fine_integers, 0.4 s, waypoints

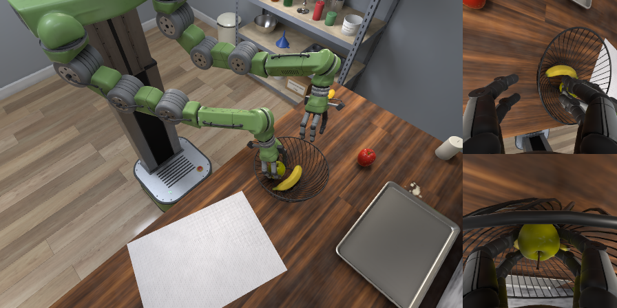R 707 145 56, 36 13 -92, -34 94 0, 57, tips 19 -38 147, 18 35 146, -18 30 146, -18 -31 146. L 726 307 150, 31 -33 -89, 7 -93 37, 69, tips 18 43 147, 18 -42 147, -18 -42 147, -18 42 147. Camera 956 -330 922, -41 38 -83, 69 72 -1
70748,14509,5613,-4776,27092,895,5703,1860,-3842,14656,1842,3461,14646,-1842,2959,14593,-1842,-3145,14626,72571,30731,15021,27438,1844,4161,6943,1842,4298,14698,1842,-4245,14685,-1842,-4215,14659,-1842,4216,14658

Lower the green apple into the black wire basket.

70727,14511,5561,-4777,27102,895,5964,1866,-4042,14653,1842,3572,14648,-1842,3172,14615,-1842,-3355,14634,72567,30741,14917,27438,1844,4150,6981,1842,4277,14698,1842,-4293,14685,-1842,-4293,14685,-1842,4295,14684
